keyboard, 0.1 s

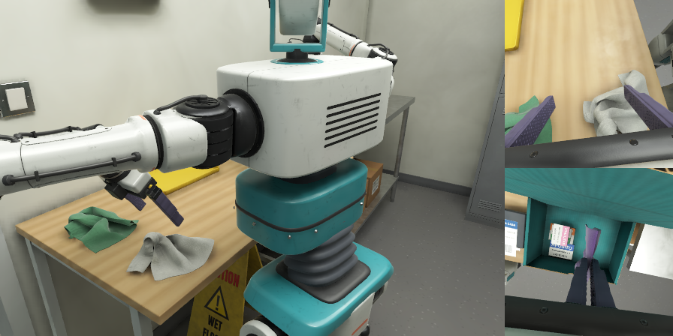R 211 285 1365, 0 100 -1, 51 1 86, 7. L -236 439 779, 30 85 43, 82 0 -57, 125. Base. Camera 536, 0 38 92, 100 1 0

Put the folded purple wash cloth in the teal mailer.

R> d8 f9 w11
